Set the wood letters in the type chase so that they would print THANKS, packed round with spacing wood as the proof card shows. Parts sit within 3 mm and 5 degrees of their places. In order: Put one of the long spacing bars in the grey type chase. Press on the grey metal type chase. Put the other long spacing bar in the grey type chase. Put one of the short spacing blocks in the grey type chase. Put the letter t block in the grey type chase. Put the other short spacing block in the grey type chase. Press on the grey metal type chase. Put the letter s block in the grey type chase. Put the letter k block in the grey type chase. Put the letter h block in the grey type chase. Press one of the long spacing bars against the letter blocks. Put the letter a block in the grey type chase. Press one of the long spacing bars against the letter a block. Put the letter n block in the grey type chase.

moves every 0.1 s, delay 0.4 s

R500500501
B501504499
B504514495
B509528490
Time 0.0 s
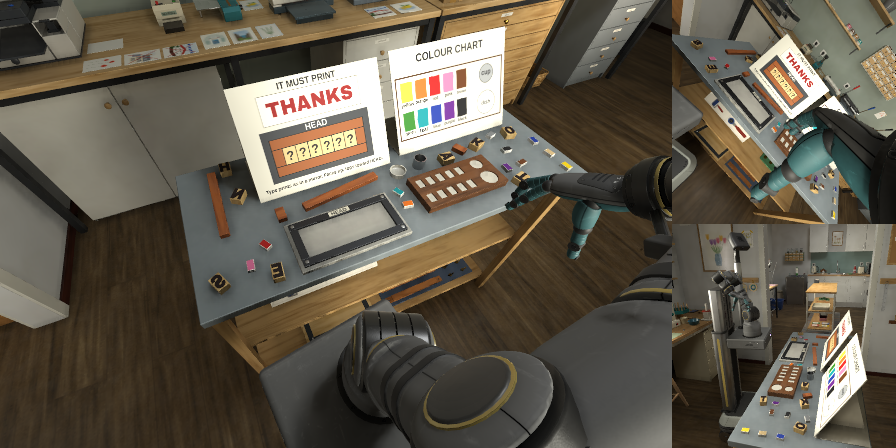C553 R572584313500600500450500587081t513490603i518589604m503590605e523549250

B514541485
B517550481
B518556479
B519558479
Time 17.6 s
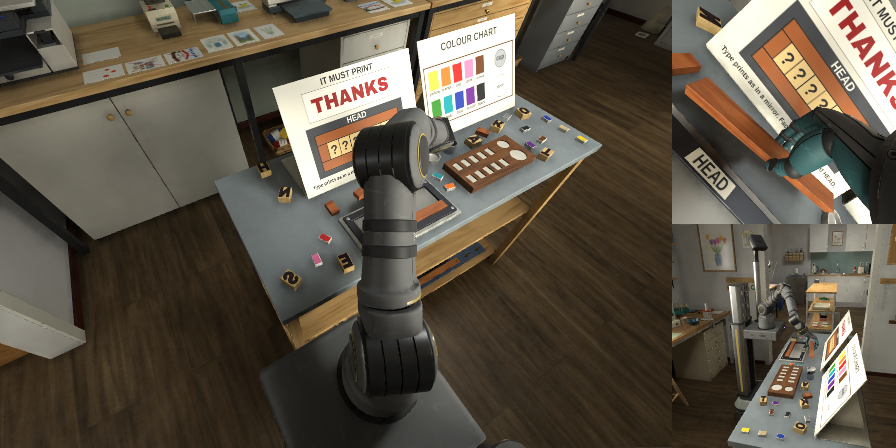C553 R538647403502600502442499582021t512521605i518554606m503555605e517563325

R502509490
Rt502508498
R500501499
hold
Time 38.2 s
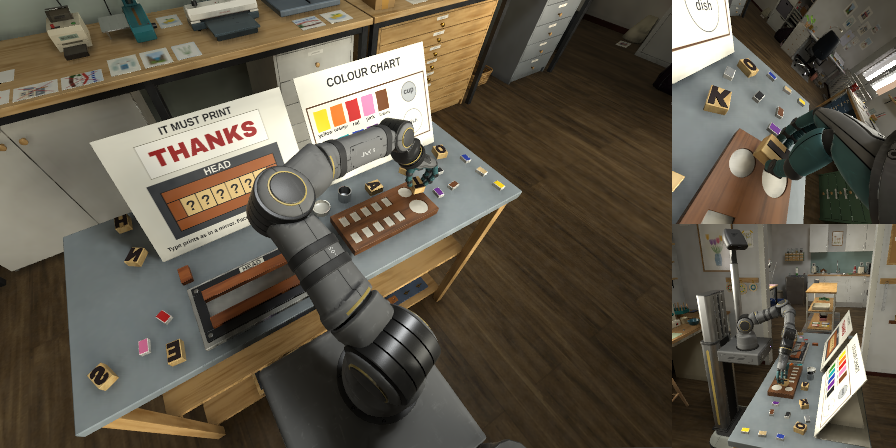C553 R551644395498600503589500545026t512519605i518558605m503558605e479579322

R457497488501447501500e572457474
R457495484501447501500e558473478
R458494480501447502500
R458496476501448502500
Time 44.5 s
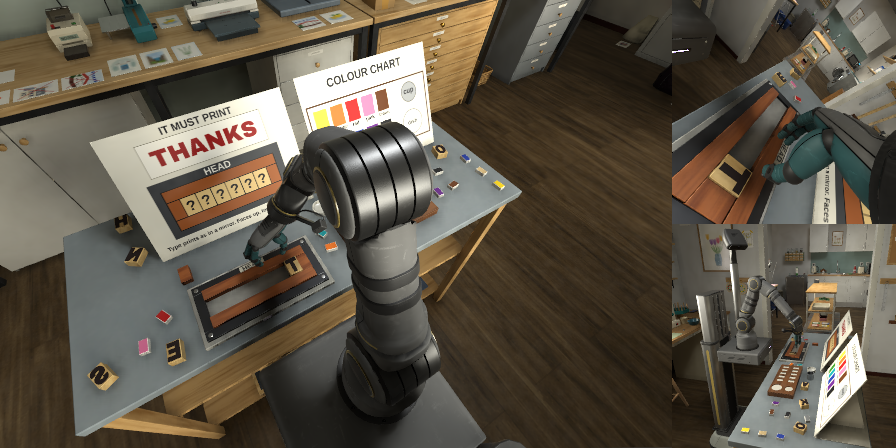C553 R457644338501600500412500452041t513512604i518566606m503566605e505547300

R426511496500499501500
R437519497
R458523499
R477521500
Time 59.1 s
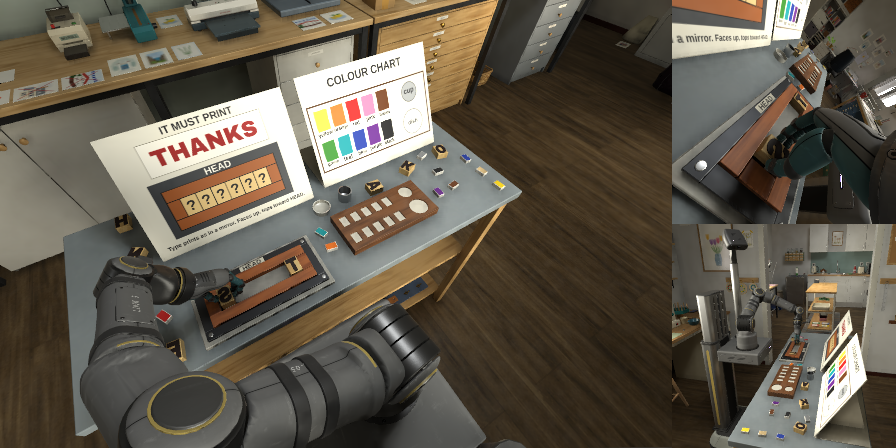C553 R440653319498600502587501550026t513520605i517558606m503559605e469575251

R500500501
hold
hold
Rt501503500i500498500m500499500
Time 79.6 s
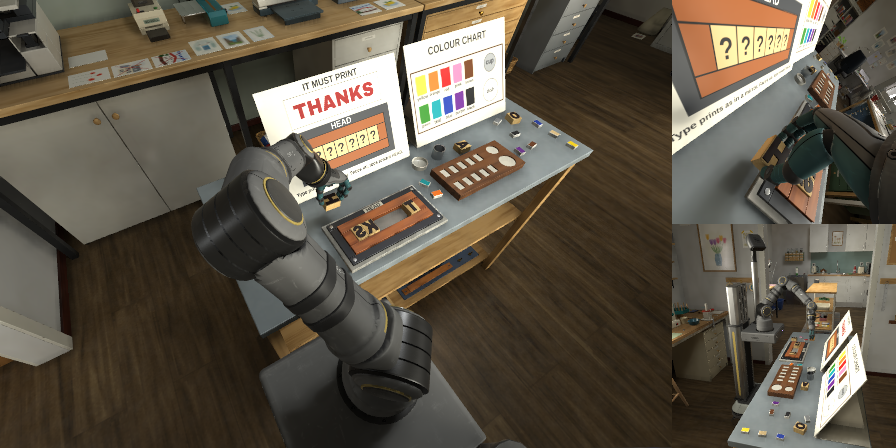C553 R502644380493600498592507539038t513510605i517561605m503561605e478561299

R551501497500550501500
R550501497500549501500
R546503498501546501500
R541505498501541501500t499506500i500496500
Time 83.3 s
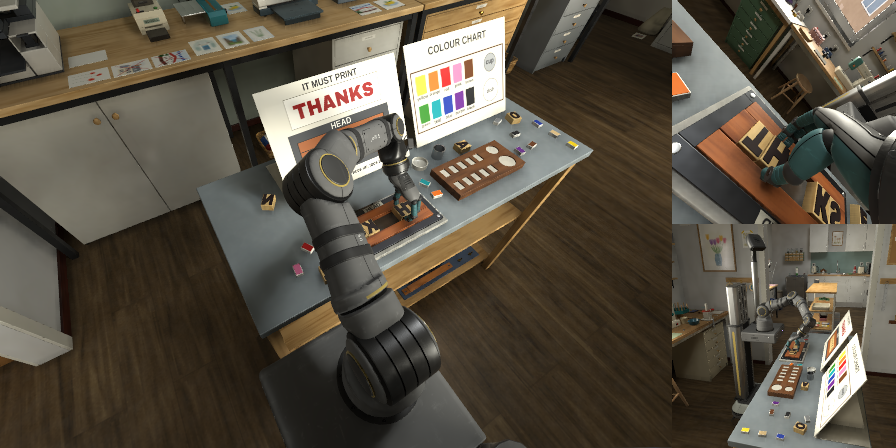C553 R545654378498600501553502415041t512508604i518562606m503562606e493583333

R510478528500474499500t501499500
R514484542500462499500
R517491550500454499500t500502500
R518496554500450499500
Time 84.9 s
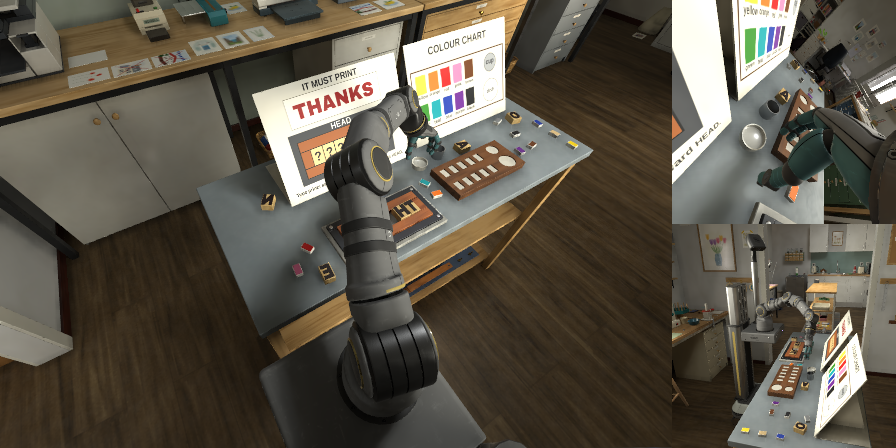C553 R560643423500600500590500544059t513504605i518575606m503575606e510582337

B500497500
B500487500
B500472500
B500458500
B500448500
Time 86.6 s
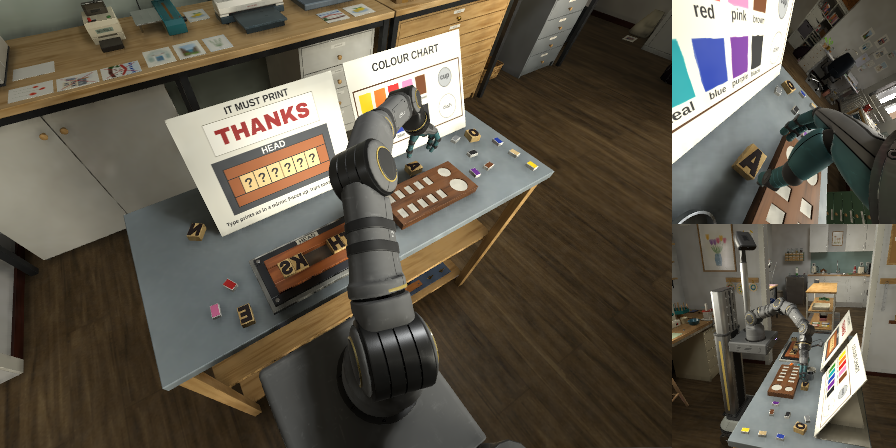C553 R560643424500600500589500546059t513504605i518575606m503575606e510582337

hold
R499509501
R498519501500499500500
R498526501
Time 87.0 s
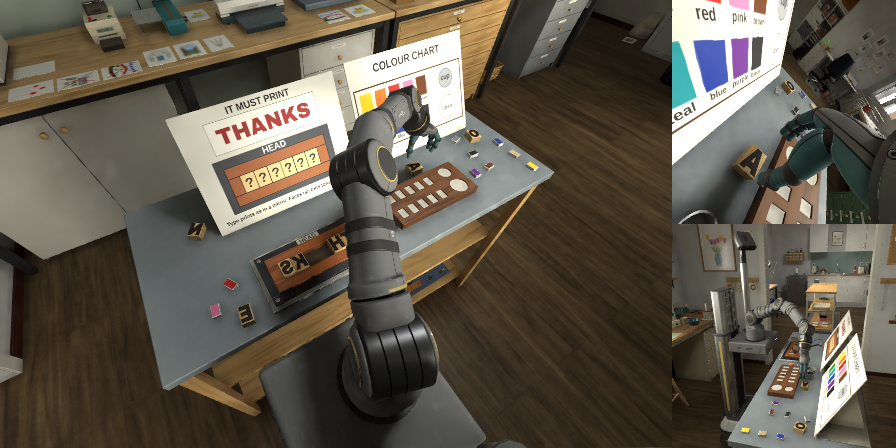C553 R561643424500600500589500546059t513504605i518575606m503575606e510582338

R498526500
R499518501
hold
hold
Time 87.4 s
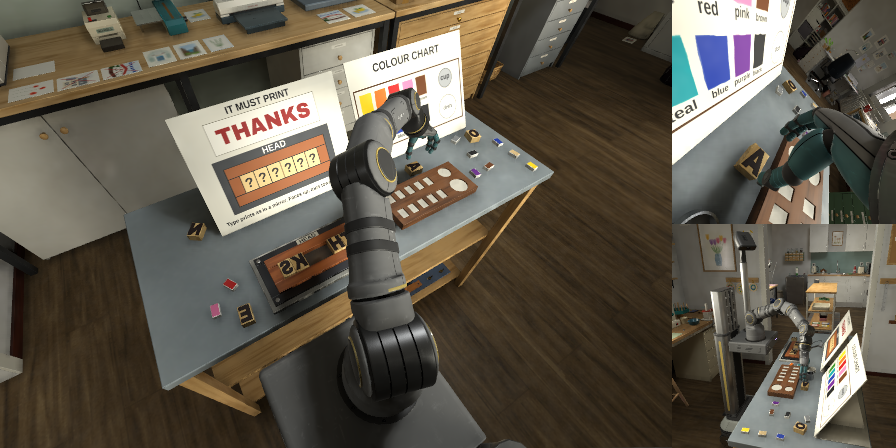C553 R560647424500600500588500547059t513504605i518575606m503575606e510584338

hold
R500503500500501500500t500503500m500497500
R499508500500502500500t500505500i500497500m500495500
R499511500
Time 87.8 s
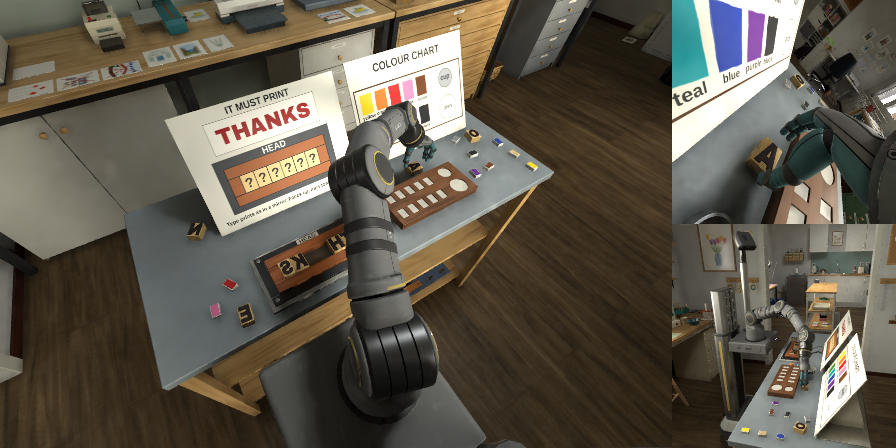C553 R560653425500600500588500547059t513504605i518575606m503575606e510586339

R499512500t500505500m500495500
R500509500t500504500i500497500m500495500
R500506500t500504500m500494500
R500503500t500504500i500497500m500494500
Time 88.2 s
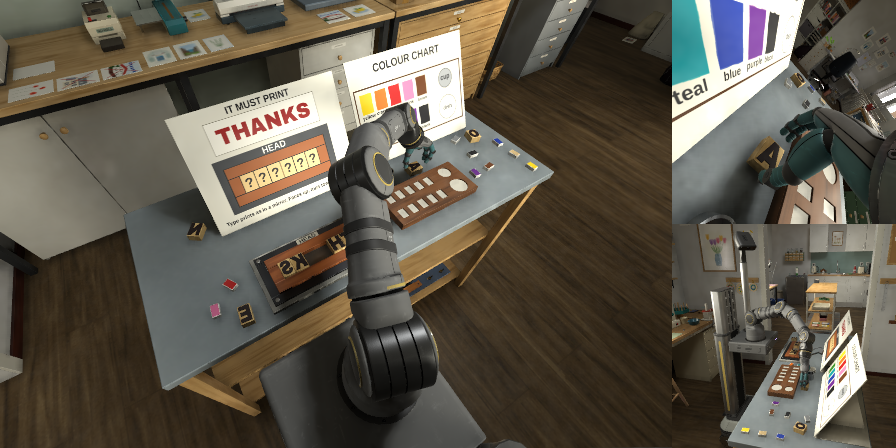C553 R560655425500600500589500546052t513507605i518573606m503571606e510588340

Rt500504500i500497500m500494500
Rt500504500i500497500m500494500
Rt500499500i500496500m500499500
Ri500495499m500500499
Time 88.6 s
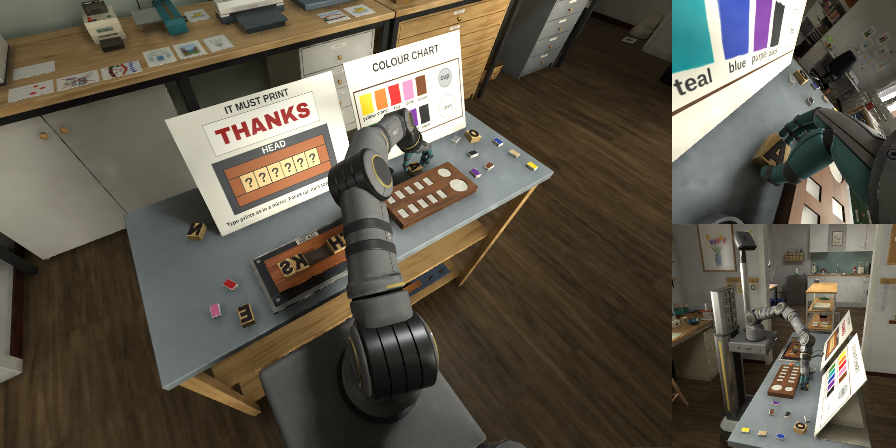C553 R560658425500600500589500546044t513511605i517570606m503565606e510589340

R500499500i500494500
R500492500i500494500
R498482498500499500500i500495500
R491468492500491500500t500504500i500499500m500499500
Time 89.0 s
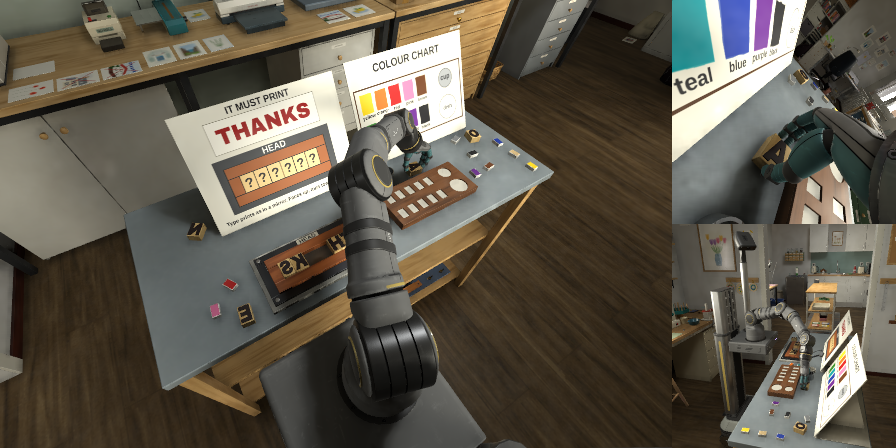C553 R560658425500600500589500546041t513511605i517566606m503564606e510589340

R481460485500481501500t500508499i500498499m500498499
R468466474499468502500
R458479467497459502500i500496499m500497500
R453490464497455502500
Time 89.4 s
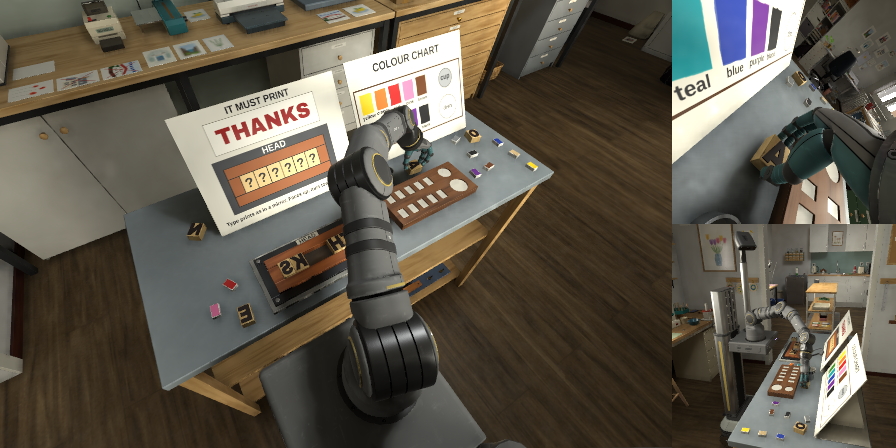C553 R559653424500600500588500548040t513510605i517562606m503563605e509585338

R456495466497457502500
R466497474498466501500
R477498483498477501500
R488499492499488501500
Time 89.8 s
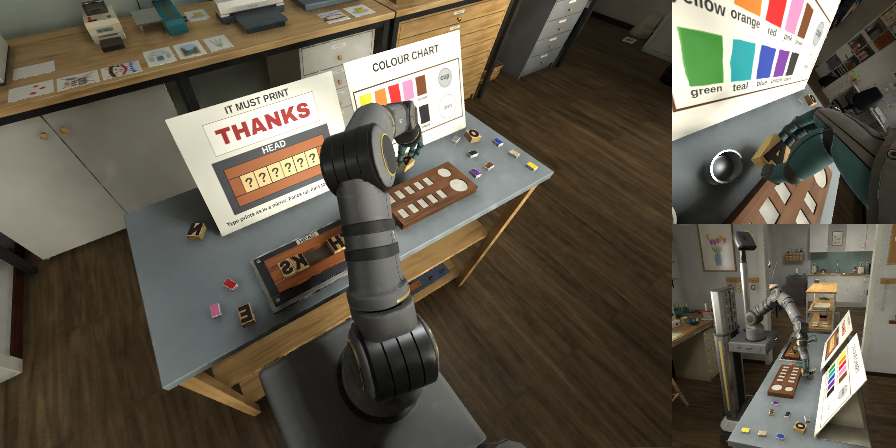C553 R546644414498600497559503581038t513512604i518563605m503563605e509564325

R495500497499495501500
hold
hold
R500500500
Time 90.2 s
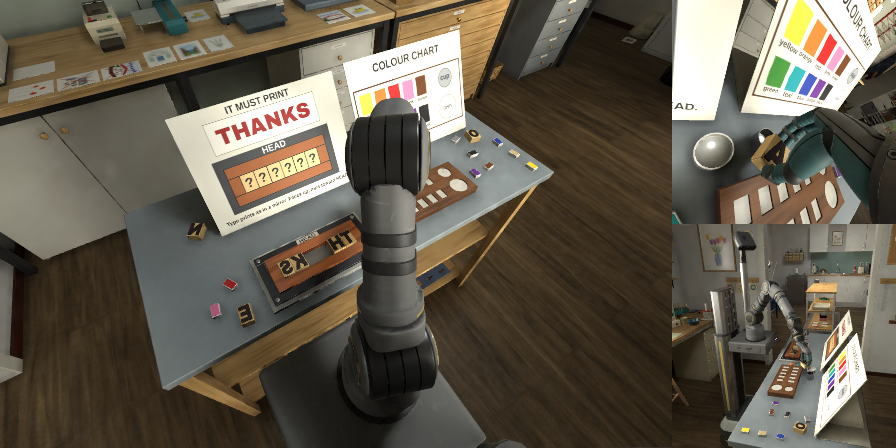C553 R536643407499600495529505595038t513512604i518563605m503563606e515556317

B500501500
B496507500
B488518500
B480531500
B474541500
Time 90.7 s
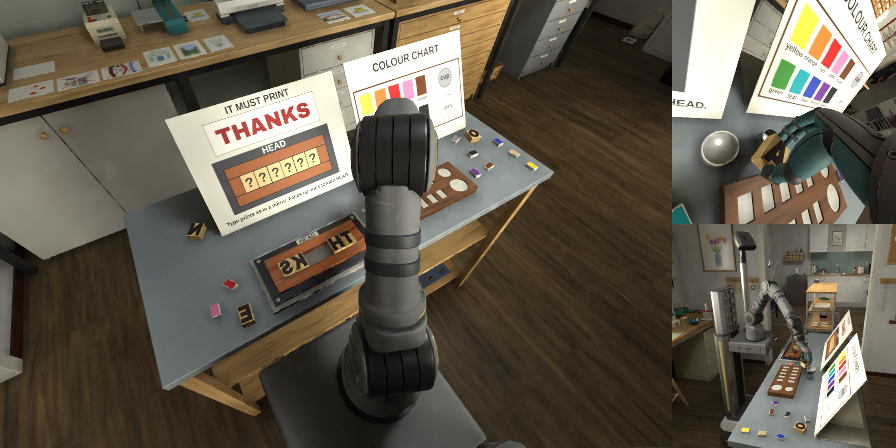C553 R536643406498600495528506596038t513512604i518563605m503563606e516555317

B470547500
B468549500
B469548500
B472543500
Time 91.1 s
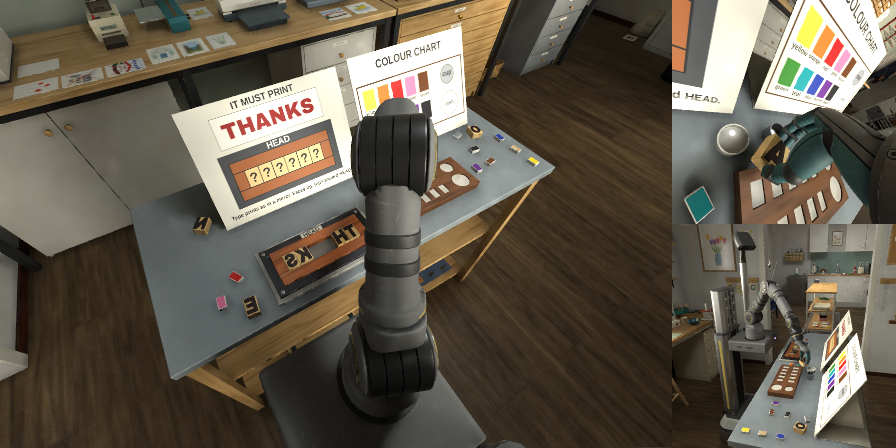C553 R536643406498600495528506596038t513512604i518563605m503563606e514555314

B478534500
B486522500
hold
hold
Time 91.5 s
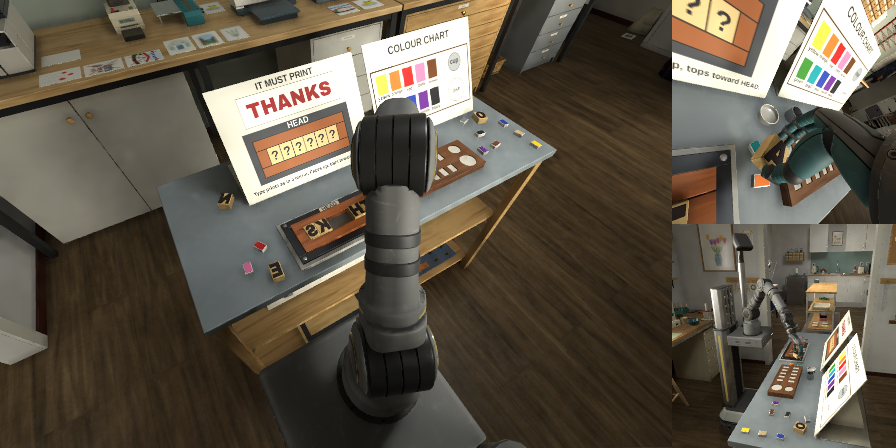C553 R536643406498600495528505596038t513512604i518563605m503563606e515555315

hold
hold
hold
hold
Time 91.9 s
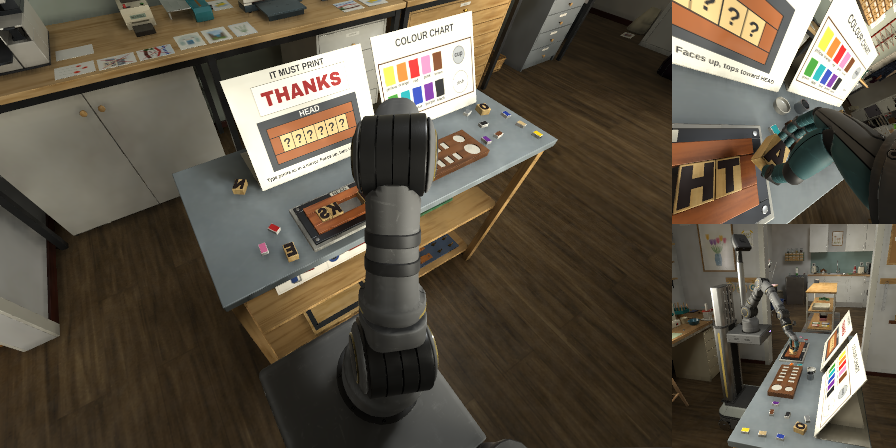C553 R536643407498600495528505596038t513512604i518563605m503563606e516555318

hold
R496500497500496500500
R491500493499491500500
R481500486498482500500
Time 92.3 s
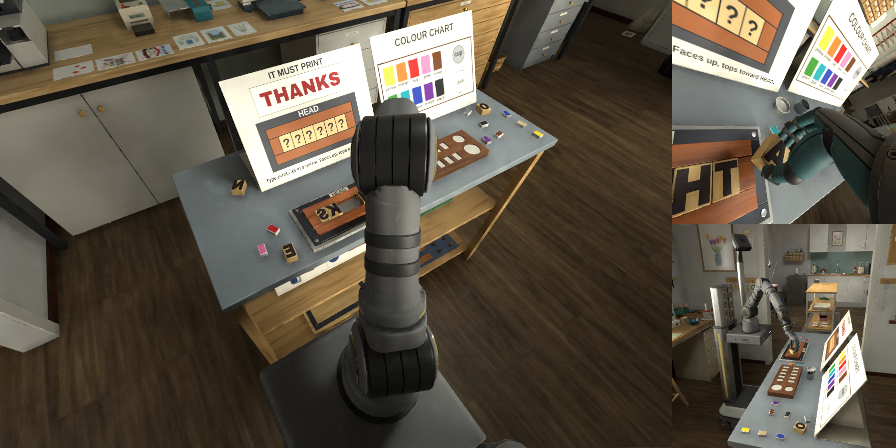C553 R536643406498600495528506596038t513512604i518563605m503563606e516555317

R472501479498473500500
R463502472497464500500t501506500m500497499
R458502469497459500500
R458503469497459500500
R462506472497463500500
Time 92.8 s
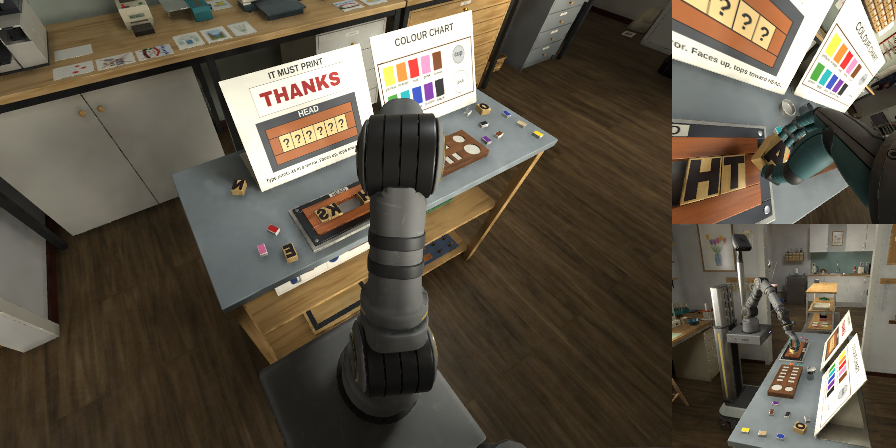C553 R532643403499600493515507599038t513512604i518563605m503563606e520553314

R472509480497473500500
R482510488498483500500
R492507494499492500500
R497504498
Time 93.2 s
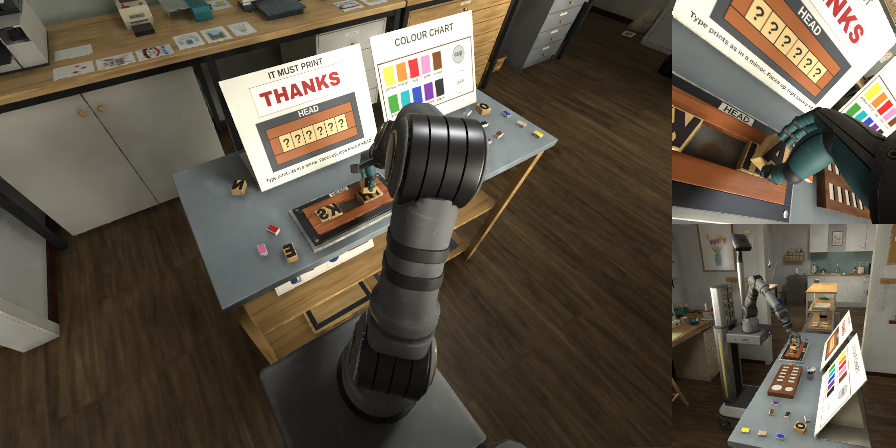C553 R518644393504599491469510594038t514511605i518563605m503562605e526550309

hold
hold
hold
R498499501502497496500
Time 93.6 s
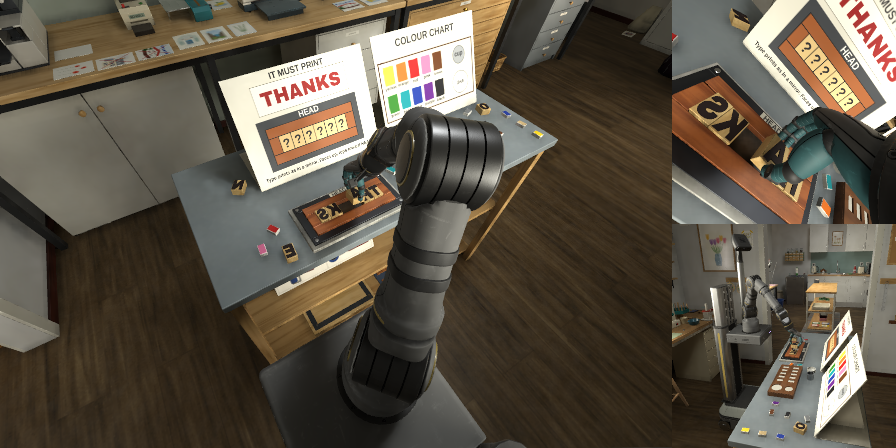C553 R512647388506599490450512586038t514511605i518563605m503562605e528551309

R497500502503495493500
R497504502503495494500
R498508502
R499510501
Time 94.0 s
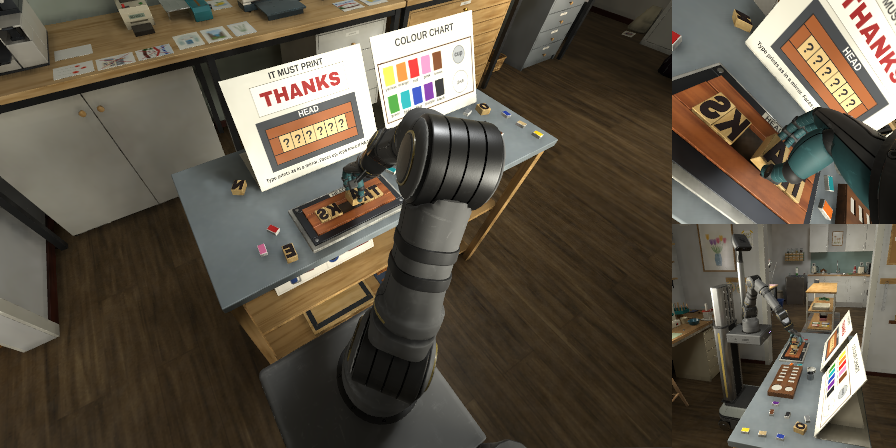C553 R512648388507599490450512585038t514511605i518563605m503562605e527551309

R499509501500500499500
R499506501
R498504502501500500500
R500503500506500504500
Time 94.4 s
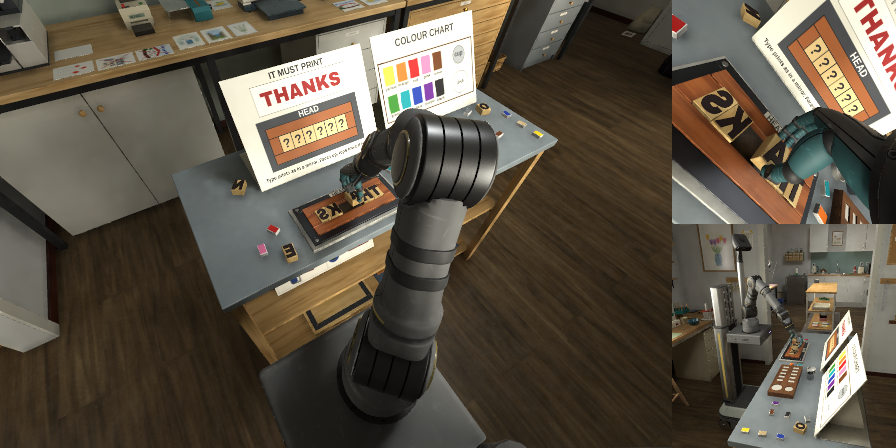C553 R511650389513599493447513584038t514511605i518563605m503562605e527552310

R502503498510500507500
R504505497509500506500
R504506499
R503506501502500501500
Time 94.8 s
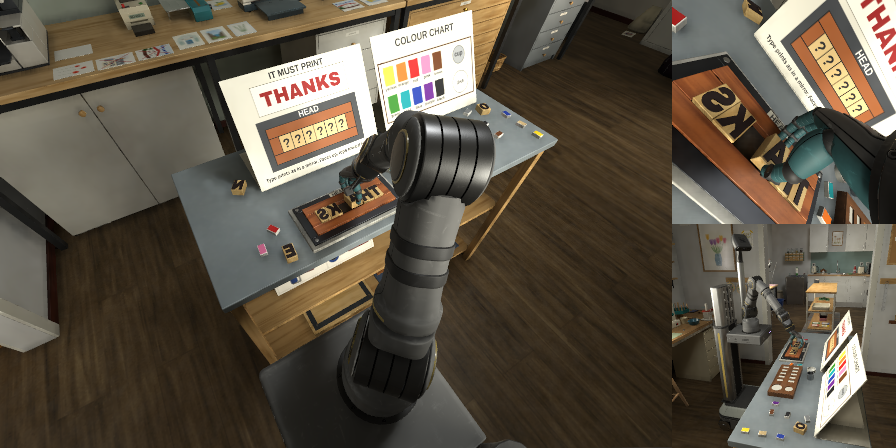C553 R511652389512599495446511584038t514511605i518562605m503562605e528552311

R504503503
hold
hold
Rt499507499
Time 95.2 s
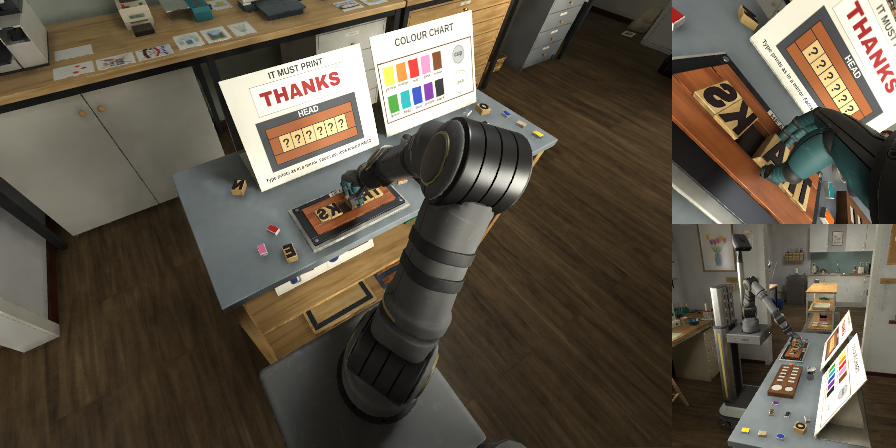C553 R512654389507600503446501584038t514511605i518562605m503562605e536553310

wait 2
Rt499503500i500498500m500499500
Rt500500501i500499500m500499500
R500499500t500499500i500501500m500501500
Rt500499500i500502500m500502500
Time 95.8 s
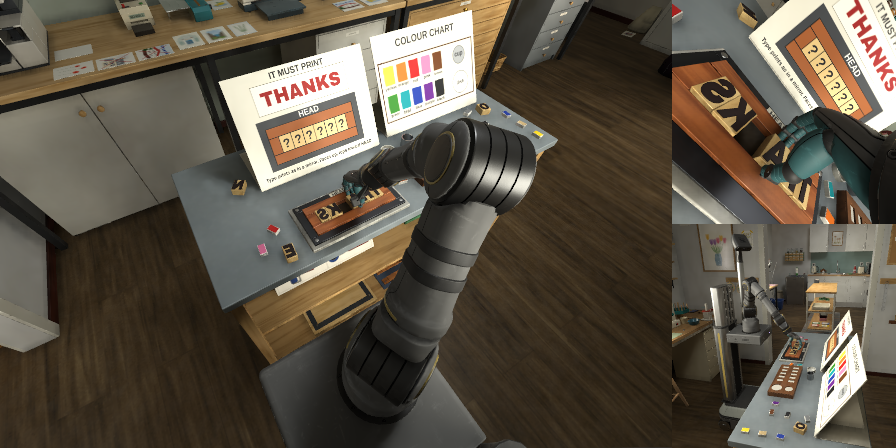C553 R513654389507600503446501584038t514511604i518562605m503562605e536554310

R500497500t500498500i500503500m500503500
R500493500t500497500i500503500m500503500
R500487501t500492500i500510500m500510500
R496482501500501500500t499494500i500510500m500510500
R480479502500504500500t499497500
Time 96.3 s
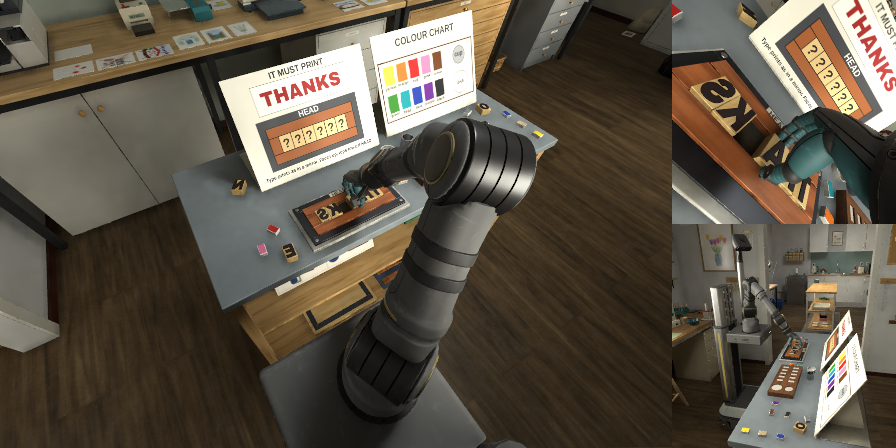C553 R513654389507600503446501584042t514509605i518564605m503563605e536554310

R462479503499508501500
R445485504499512501500
R436491505499514502500
R432496505500515502500e447501501
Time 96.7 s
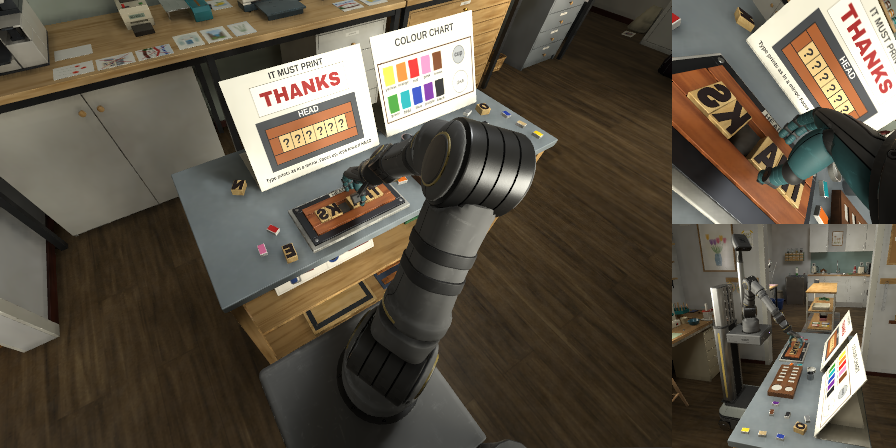C553 R512649389507600504447501585057t514503605i518573605m503573605e532551308

R430498505500515502500e446505500
R429499505500515502500
R425499505500516502500
R421499506501517502500
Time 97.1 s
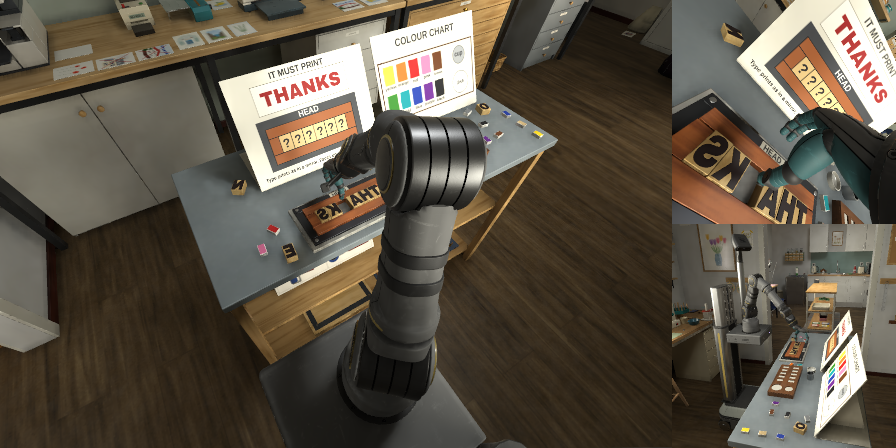C553 R494644391506600501459502591058t513504605i518575605m503575605e515549307

R418499506501518502500
R417499508501518502500
R418499511501517503500
R426503517501515503500
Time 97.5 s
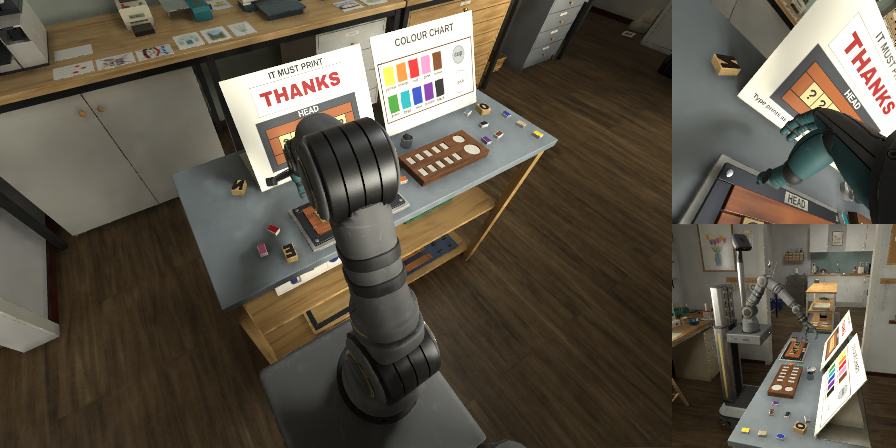C553 R469644393504600499477502597058t513504605i518575605m503575605e494554306

R447512526501511502500
R470521531501506501500
R489524525
R497520514
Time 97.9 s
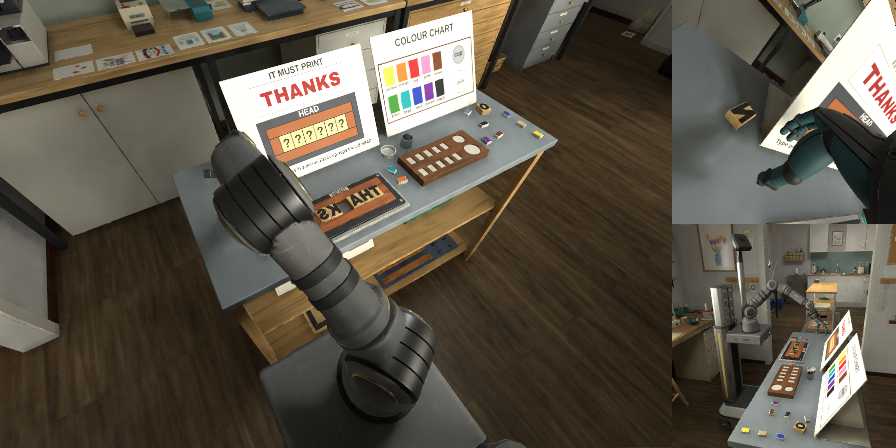C553 R440644396502600499498501600058t513504605i518575605m503575605e475569307

R500512505
hold
hold
hold
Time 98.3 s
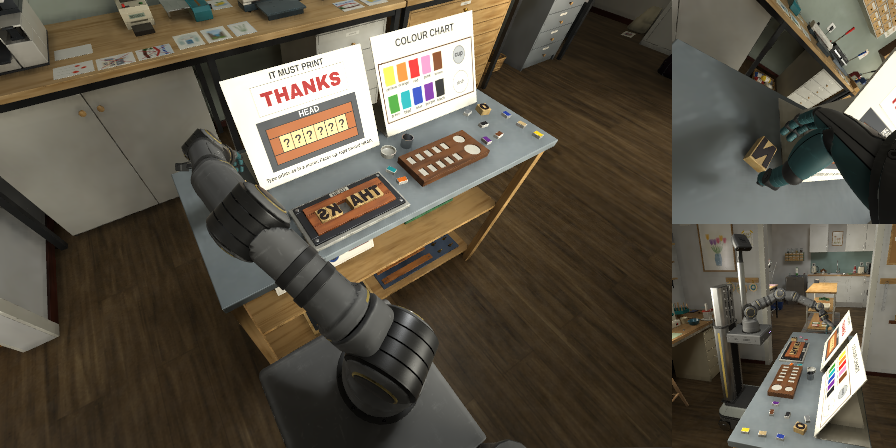C553 R430651405501600500506500600058t513504605i518575605m503575605e470583315

R501499500
R501500500t500502500i500496500m500496500
R501504500t500503500i500495500m500495500
R500508500500500501500i500495500
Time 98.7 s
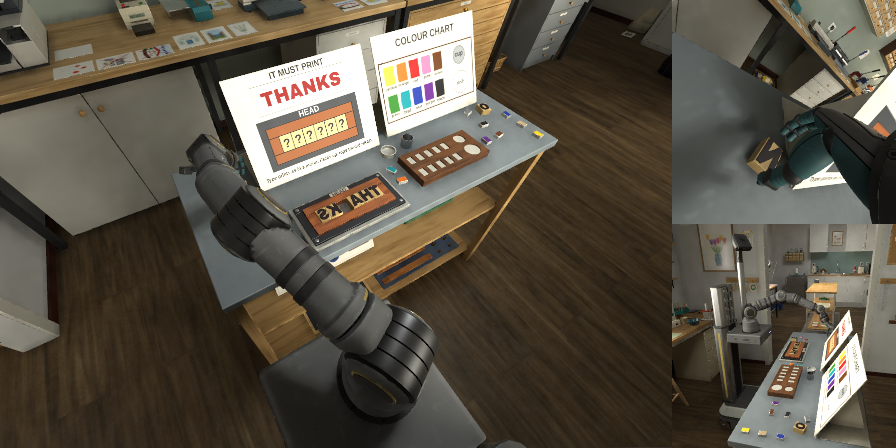C553 R429653406500600500506500600058t513504605i518575605m503575605e470584315

R500510500t500503500i500495500m500495500
R500510500t500503500i500495500m500495500
R501508500i500495500m500495500
R501505500t500503500i500495500m500495500
Rt500503500i500495500m500495500
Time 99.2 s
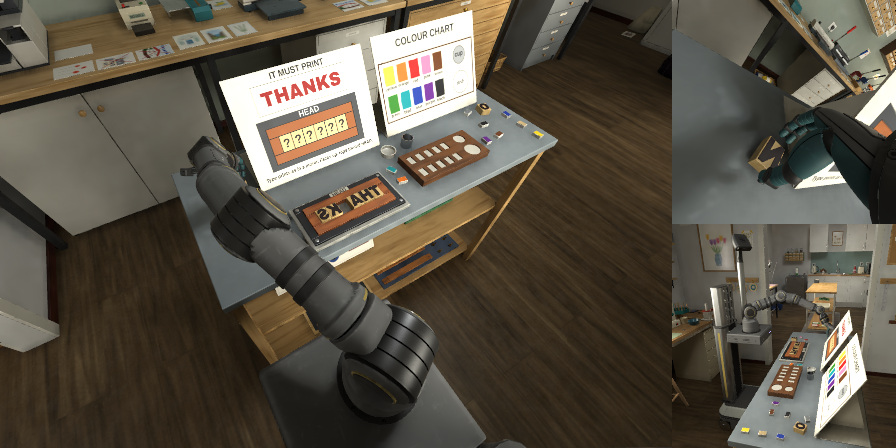C553 R429656406500600500506500600051t513506605i518570605m503570605e470585315

Rt500503500i500495500m500495500
Rt500504500i500495500m500495500
Rt499500500i500499500m500499500
Rt500505499i500498499m500499499
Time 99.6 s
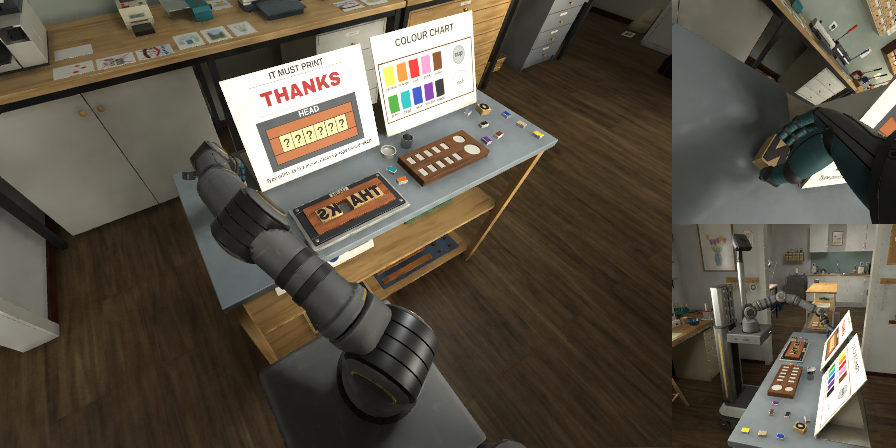C553 R429658406500600500506500600042t513509605i518564605m503564605e470586315

R501498500t500506499i500498499
R501490500t500507499i500496499m500498499
R503479498m500497500
R510464492500499500500
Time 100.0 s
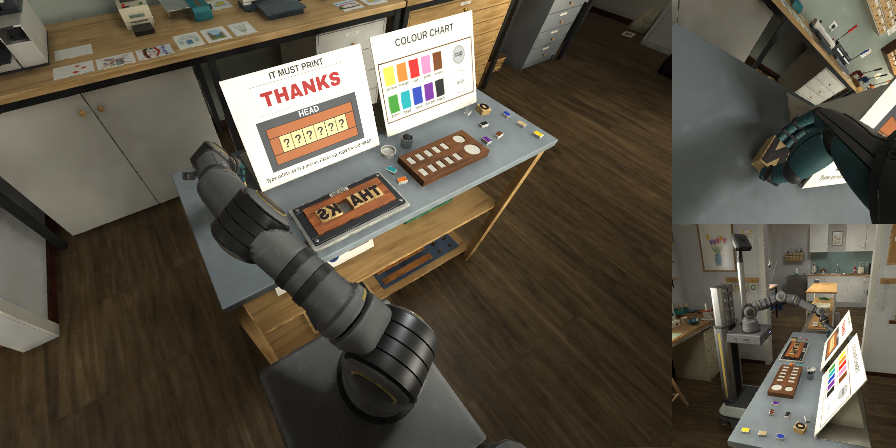C553 R429658406500600500506500600040t513509605i518562605m503562606e470586315

R523458484499497499500
R544468476498494499500
R563484472497489497500
R576496473497485497500
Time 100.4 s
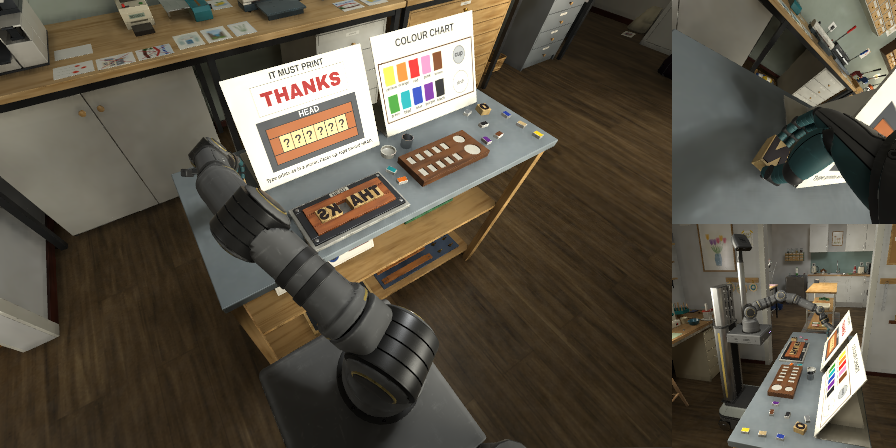C553 R430652405500600500505500600038t513510604i518561605m503562605e471581314

R581500477496482496500
R582501480496481495500
R582500483496480494500
R582500484497480494500
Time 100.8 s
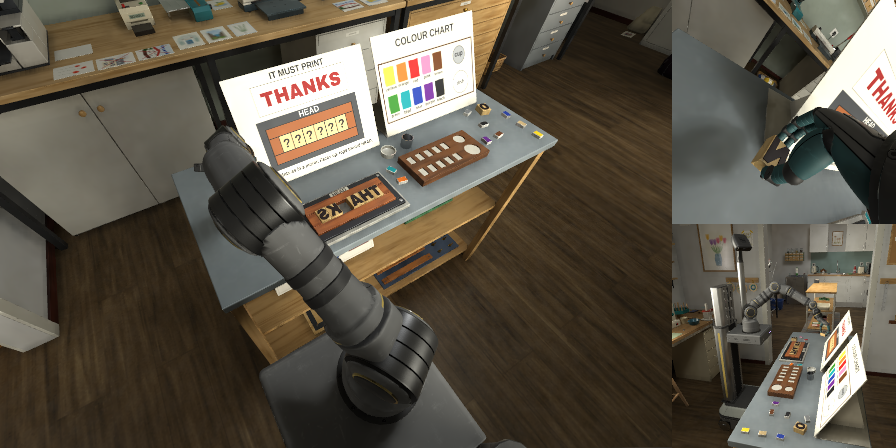C553 R449644396502600498494502600038t513510604i518561605m503561606e481562306

R581500486497480495500
R577502487498482495500
R567503489498484495500
R549507492499488496500
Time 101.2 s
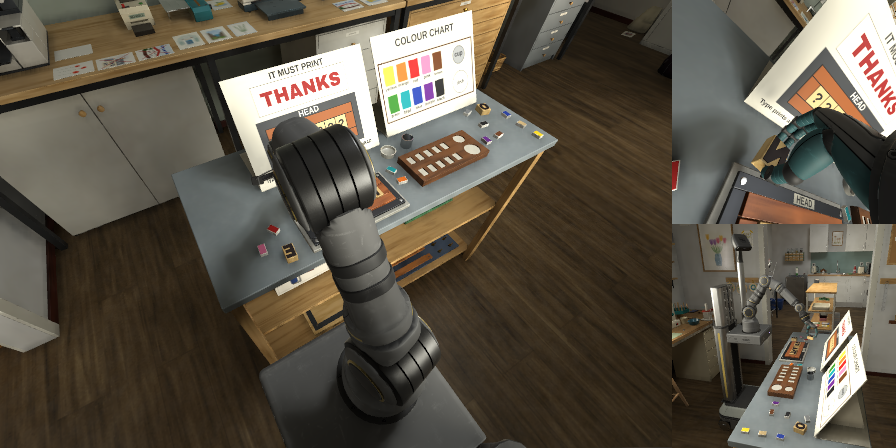C553 R478644389509600495471507595038t513510604i518561605m503561606e502551305

R530508495499492497500
R515506498
hold
hold
